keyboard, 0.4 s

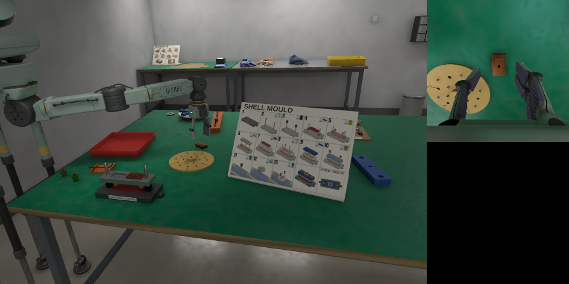R -88 483 1279, -1 100 -1, 78 1 63, 69. Base. Camera 552, -2 38 92, 100 5 0

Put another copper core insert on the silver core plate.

> d1 w3
